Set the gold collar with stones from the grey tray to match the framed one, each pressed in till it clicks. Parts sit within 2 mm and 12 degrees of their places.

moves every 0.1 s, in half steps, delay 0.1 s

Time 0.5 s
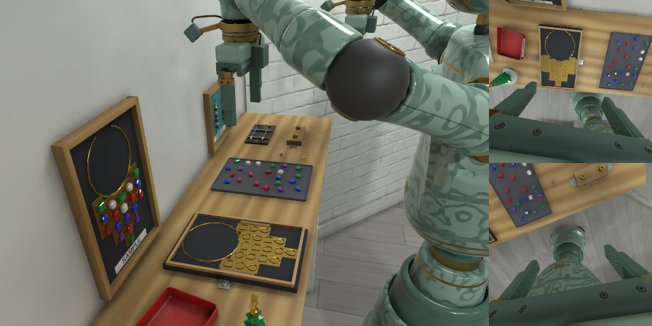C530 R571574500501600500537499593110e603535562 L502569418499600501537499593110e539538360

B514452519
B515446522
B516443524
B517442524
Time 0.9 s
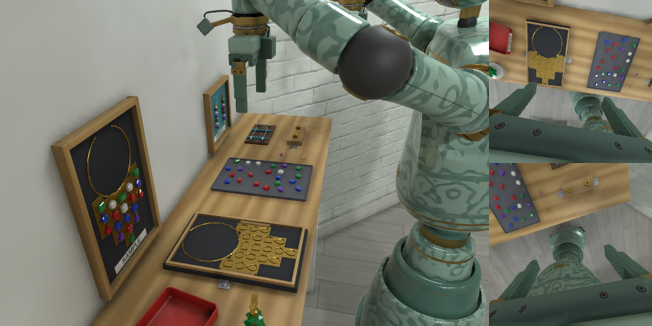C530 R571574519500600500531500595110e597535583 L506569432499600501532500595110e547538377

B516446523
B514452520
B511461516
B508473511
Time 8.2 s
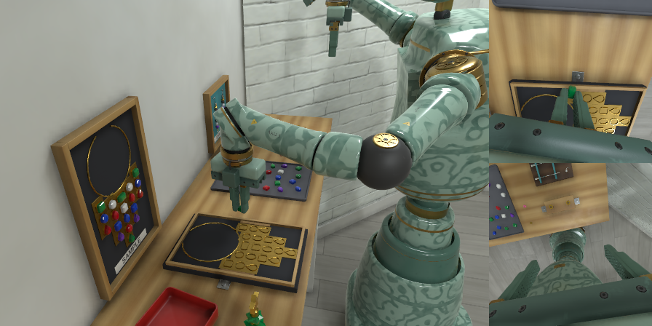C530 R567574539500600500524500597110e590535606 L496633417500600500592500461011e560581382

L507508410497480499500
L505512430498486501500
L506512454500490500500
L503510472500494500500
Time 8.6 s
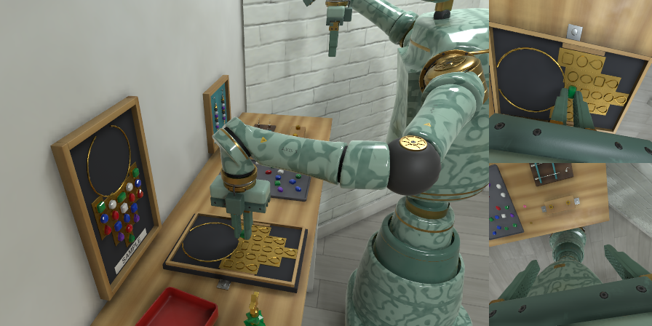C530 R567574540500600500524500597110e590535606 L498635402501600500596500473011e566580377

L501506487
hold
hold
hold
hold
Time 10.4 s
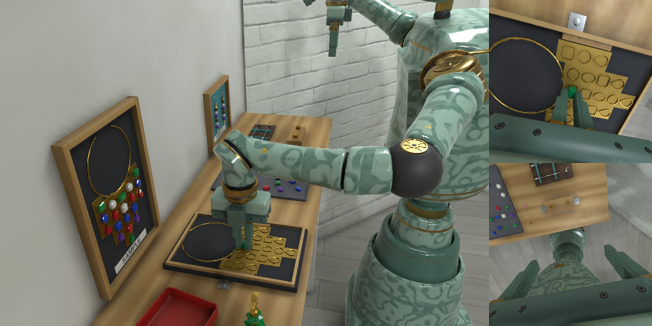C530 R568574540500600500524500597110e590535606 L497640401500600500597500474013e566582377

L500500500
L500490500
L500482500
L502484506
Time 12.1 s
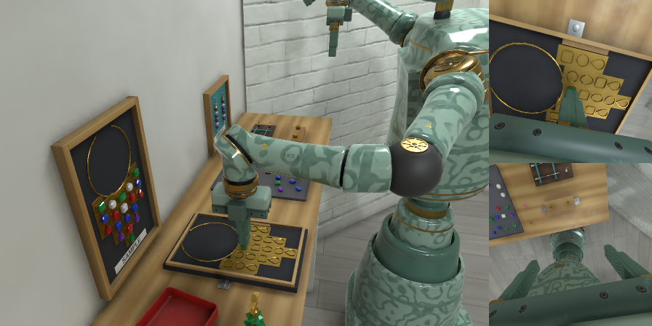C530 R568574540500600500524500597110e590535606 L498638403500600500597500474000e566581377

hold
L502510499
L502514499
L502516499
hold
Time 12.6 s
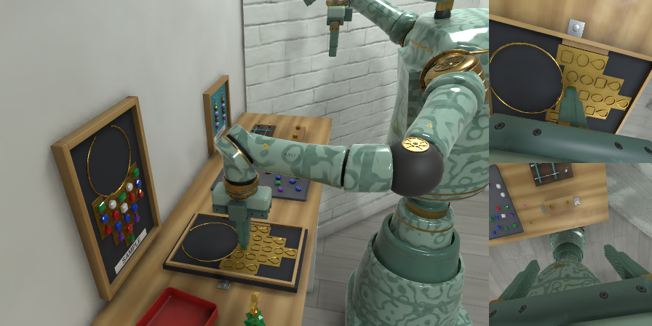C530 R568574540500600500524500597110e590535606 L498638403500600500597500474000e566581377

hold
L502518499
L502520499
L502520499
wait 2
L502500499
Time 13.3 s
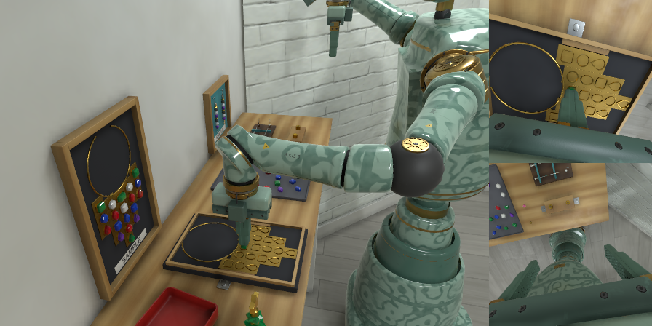C530 R568574540500600500524500597110e590535606 L498638403500600500597500474000e566581377

L501484502
L502474518
L507472541500500500521
L509480575
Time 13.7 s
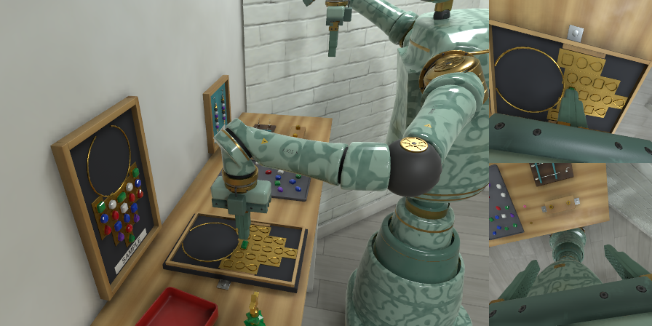C530 R568574539500600500524500597110e590535606 L498634407500600500597500474000e565580378

L511486607500498500500
L512492620
L513496622500498500500
L513500622500498500500
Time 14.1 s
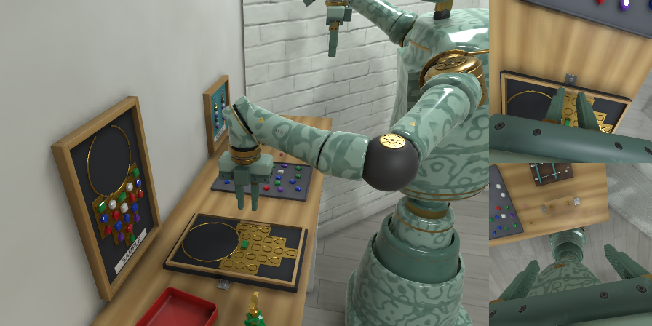C530 R567574540500600500524500597110e590535606 L501632435500600500597500476021e557582386

L513500622
L513500622503498501500
L515500623
L513500622500498500500
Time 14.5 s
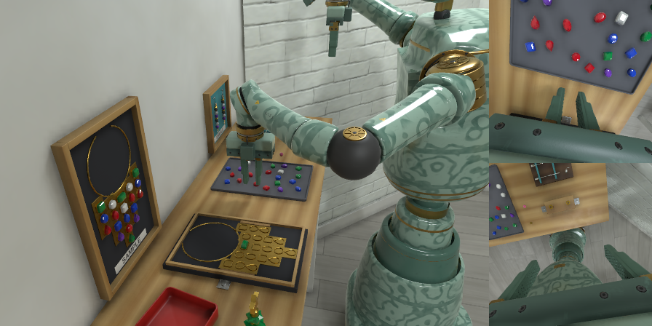C530 R567574540500600500524500597110e590535606 L504632459500600500597500477021e546584400

L513500622500498500500
L514504615
L512510601502498499500
L509518582
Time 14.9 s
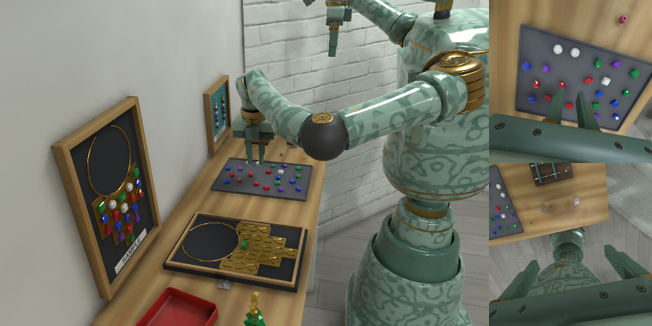C530 R567574540500600500524500597110e590535606 L507633484501600499598499478021e538585419

L507522564501498502500
L506524543
L504522526
L502512511
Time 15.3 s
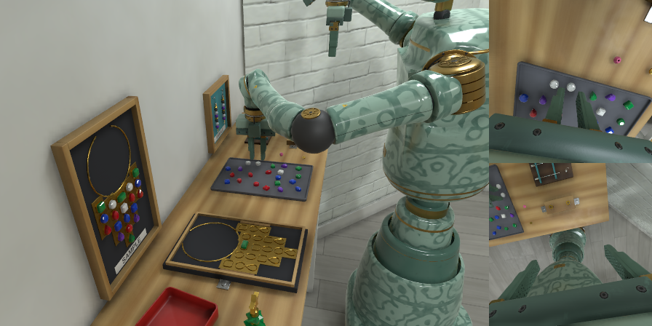C530 R567574540500600500524500597110e590535606 L508638494500600499598500479021e536587428

L501504502
hold
hold
hold
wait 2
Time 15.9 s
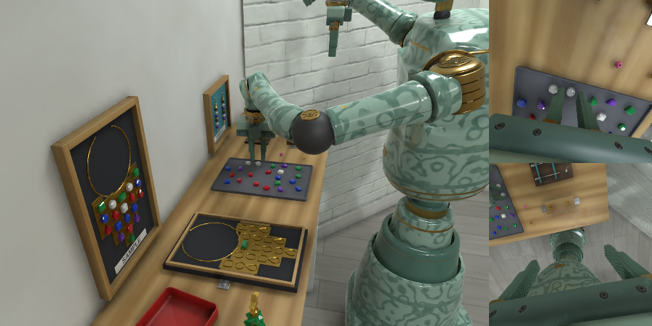C530 R567574540500600500524500597110e590535606 L508639495500600500598500479021e536588428

L501498497
hold
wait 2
L502512499500498500500
L502524499500496500500
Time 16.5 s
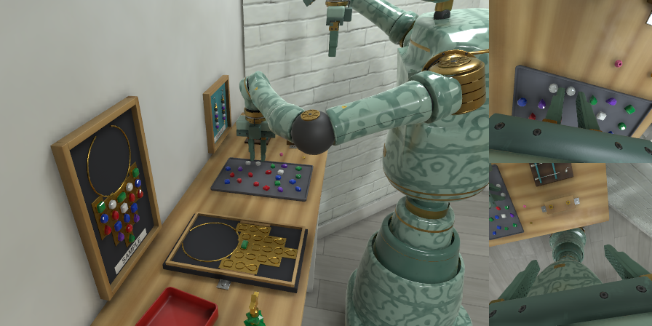C530 R567574540500600500524500597110e590535606 L508639494500600500598500479021e537588428

L502518499
L502504499500500500487
L502498499500500500500
hold
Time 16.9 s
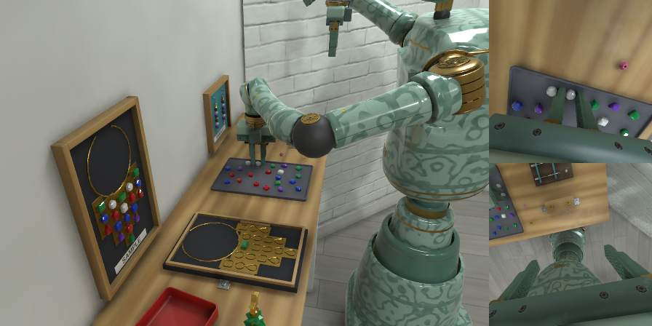C530 R567574540500600500524500597110e590535606 L508642494500600500598500481014e537590428

hold
L500498500
L500486500
L501472497
L499466484
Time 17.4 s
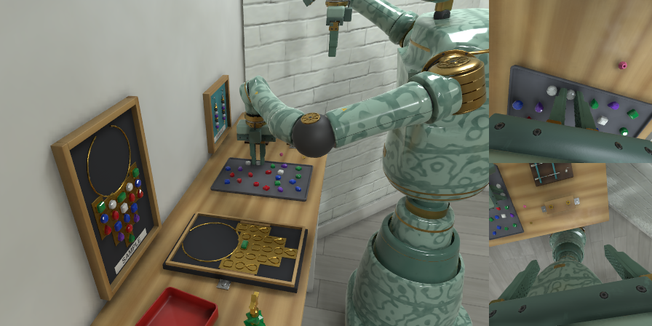C530 R567574540500600500524500597110e590535606 L508639494500600500598500481014e537588427

L496466464500498500500
L491468430500496500500
L488472399500494500500
L486484385500494500500
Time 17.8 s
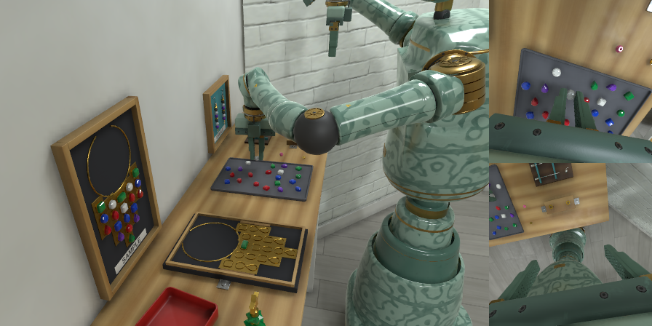C530 R567574540500600500524500597110e590535606 L506633483500600500599500483014e539584414

L486494385499494498500
L487500387499494498500
L486500385499494498500
L486498385500494500500
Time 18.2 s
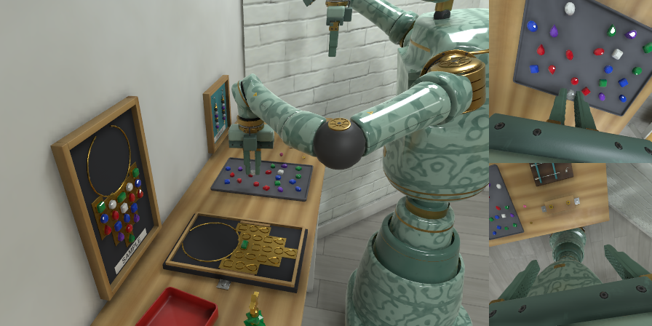C530 R567574540500600500524500597110e590535606 L503632457500600500599500488014e547582397

L486498385498494501500
L486500385498492501500
L486500388497492499500
L486498388499494498500
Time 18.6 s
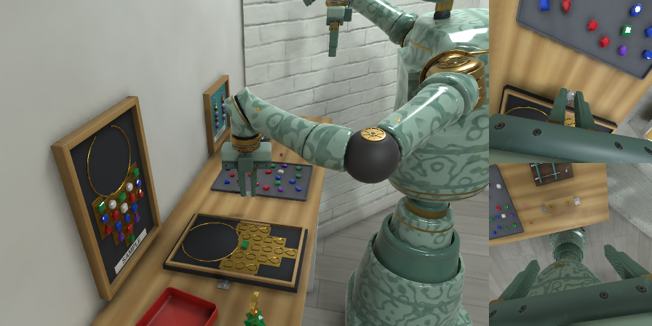C530 R567574540500600500524500597110e590535606 L500632432500600500600500493014e557581385

L486498388500494500500
L487504394498494501500
L489508405498496501500
L491512423498496501500
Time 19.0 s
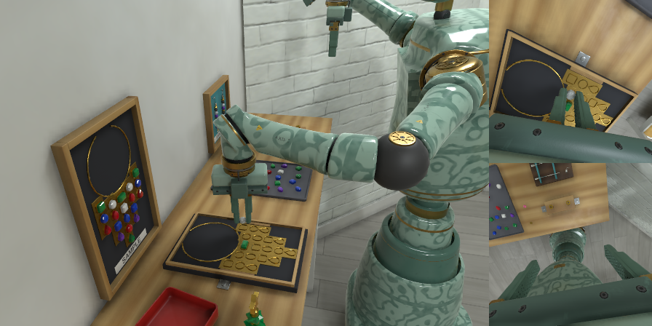C530 R568574539500600500524500597110e590535606 L497633408501600500600499497014e564579379

L495514439498496501500
L496514460
L498514475
L500508488
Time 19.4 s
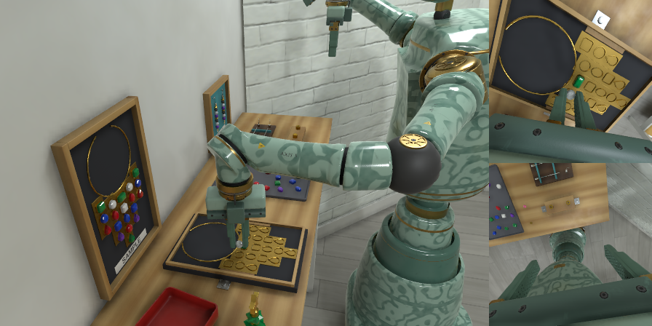C530 R567574539500600500524500597110e590535606 L495636396500600500600500499014e565580378

L501500497500498500500
L501498502
hold
hold
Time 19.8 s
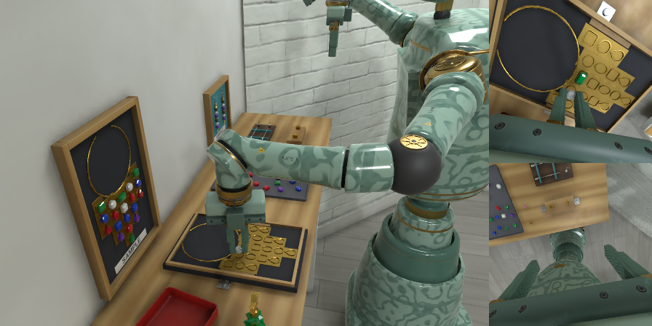C530 R567574540500600500524500597110e590535606 L495637395500600500600500500014e565580378

hold
hold
hold
L501500502
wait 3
L500506500
L500514500
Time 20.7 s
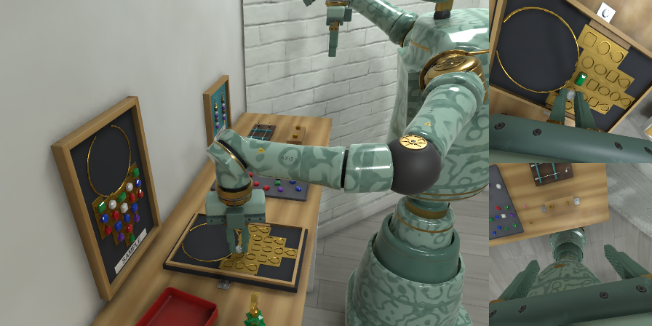C530 R567574540500600500524500597110e590535606 L495637396500600500600500500014e565580378

L502514499
L502510499
hold
L501504502500500500510
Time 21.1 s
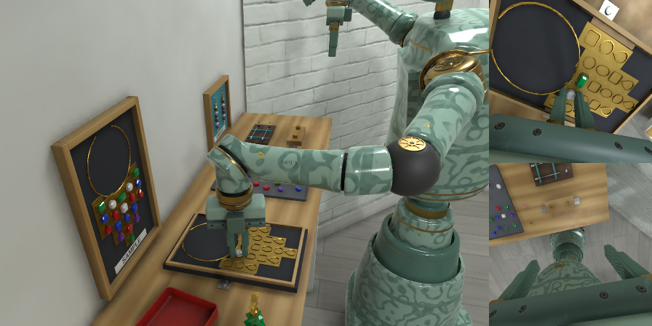C530 R568574540500600500524500597110e590535606 L495639396500600500600500500014e565581378

L500504500500500500506
L500502500
hold
L500500500
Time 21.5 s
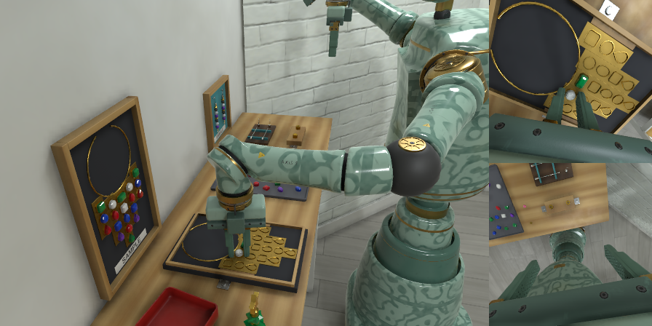C530 R568574540500600500524500597110e590535606 L495640396500600500600500500020e565581378

L500490500
L500482500
L500484500
hold
hold
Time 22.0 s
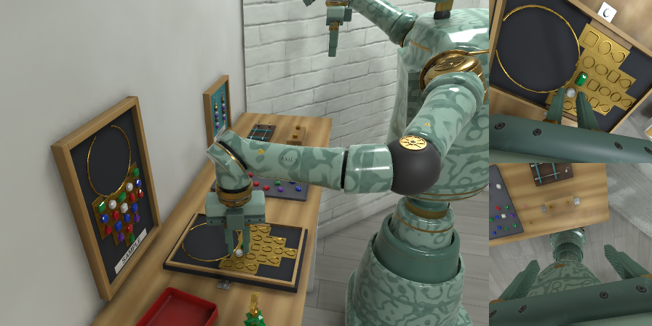C530 R567574540500600500524500597110e590535606 L495637396500600500600500500020e565580378

L503500501500500500480
L503498501
hold
hold
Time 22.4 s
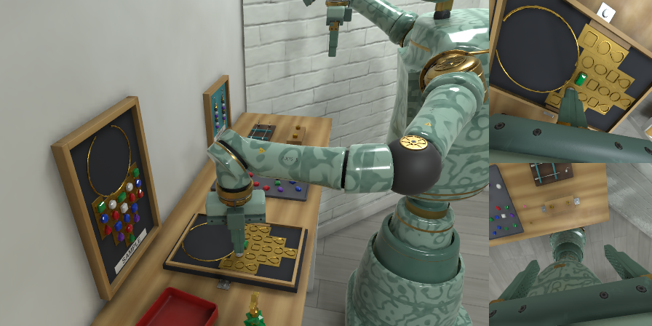C530 R567574540500600500524500597110e590535606 L495637396500600500600500500000e566580378

L500502500
L500512500
L502520499
L502524499
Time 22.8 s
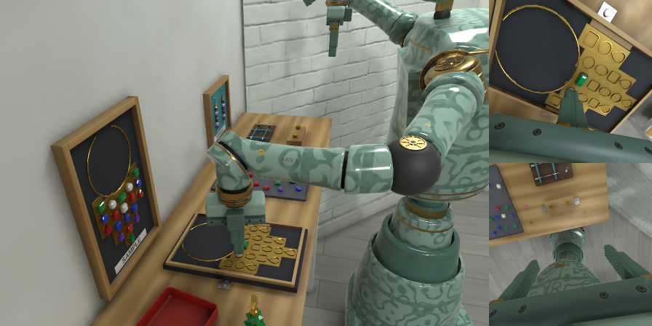C530 R568574540500600500524500597110e590535606 L495638396499600500600501500000e566580378

L502530499
hold
hold
L502506499
L502484503
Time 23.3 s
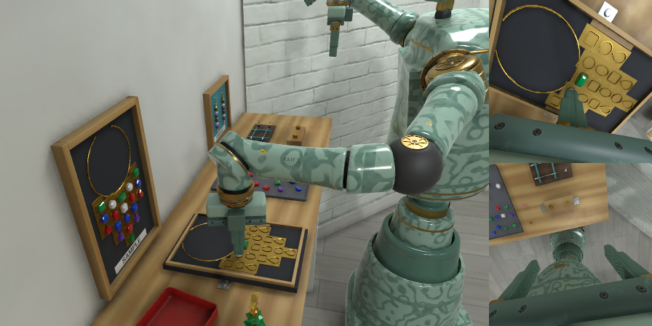C530 R568574540500600500524500597110e590535606 L495638396499600500600501501000e566581378

L505474516502494499500
L515470535500486500520
L526478571500474500500
L533484600500462500500
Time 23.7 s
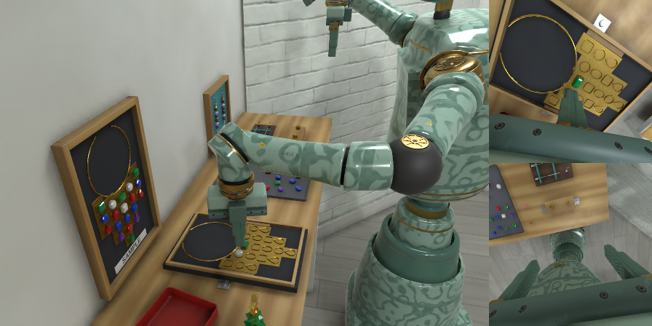C530 R568574540500600500524500597110e590535606 L497633401500600500600500508019e566579377

L536492612500456500500
L537498614500456500500
L540500615500454500500
L537498614500454500500
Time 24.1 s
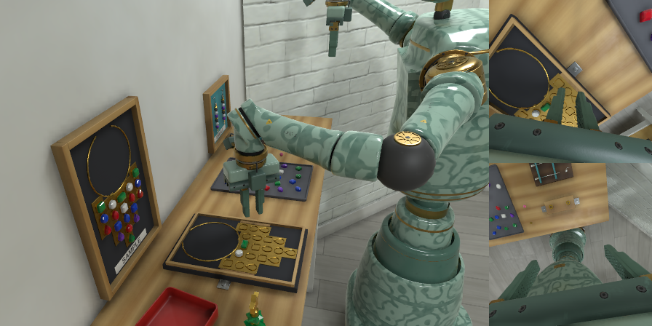C530 R568574540500600500524500597110e590535606 L505632426500600500592500540020e561579381

L538500616502456499500
L538500616502456499500
L540500615502456499500
L538500611502456499500
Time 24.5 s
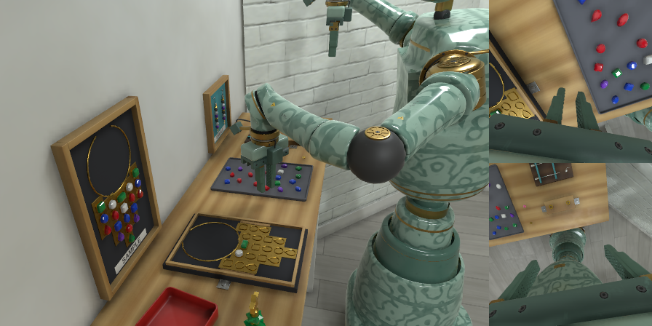C530 R567574540500600500524500597110e590535606 L513632451500600500573500568020e551580391

L536504605500458500500
L532510596501462502500
L526518578503468501500
L521522560502476499500
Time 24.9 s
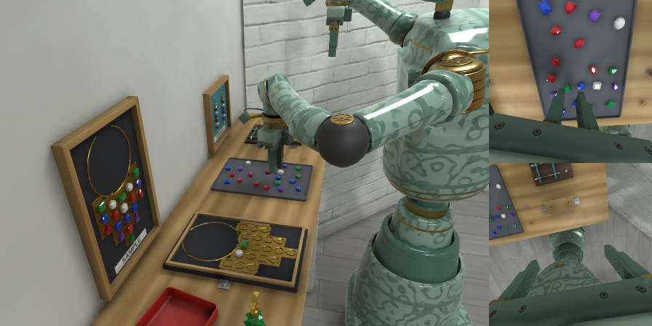C530 R567574540500600500524500597110e590535606 L521634473500600500549501587020e542580405

L514522541502484499500
L508522523500490500500
L505512511
hold
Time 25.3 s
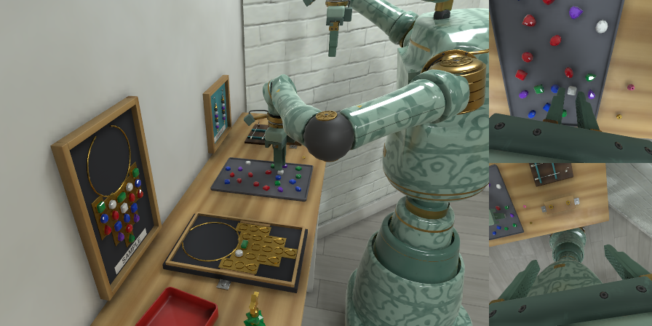C530 R567574540500600500524500597110e590535606 L523639481500600500539500592020e540582411

L502500499
hold
hold
hold
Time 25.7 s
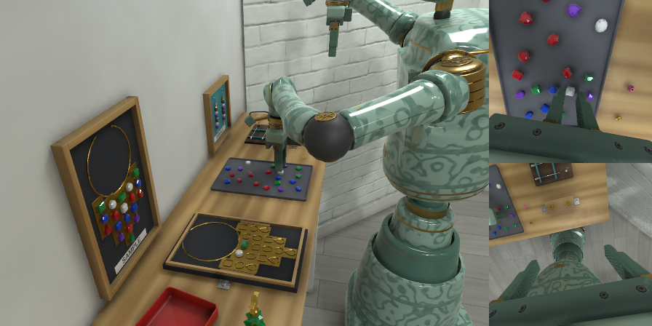C530 R567574540500600500524500597110e590535606 L523639481500600500539500592020e540583410

L502512499500502500500
L503524501500504500500
L503518501
L500504500501500502487
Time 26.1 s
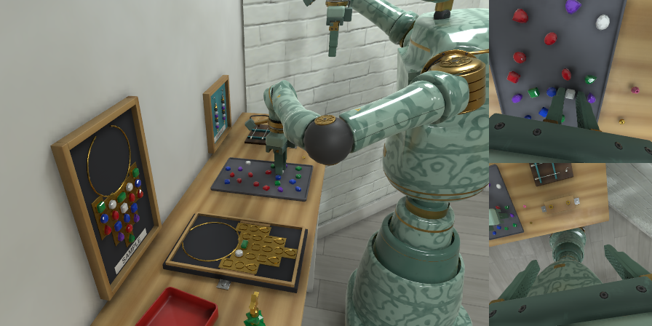C530 R567574540500600500524500597110e590535606 L524642481500600500541500591020e541585411

hold
L502500499500500500500
hold
L500496500
L500486500
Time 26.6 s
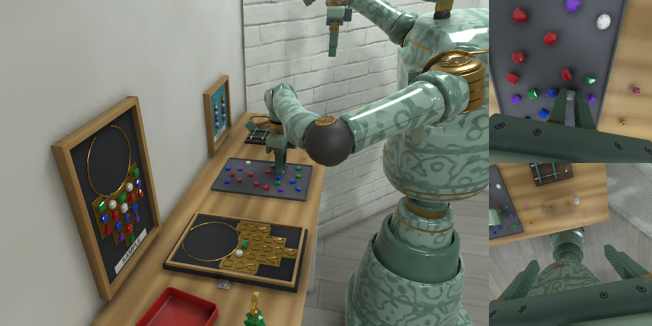C530 R567574540500600500524500597110e590535606 L524642481500600500541500591014e541585410

L501472497
L498464482
L491462460500498500500
L479468423500496500500
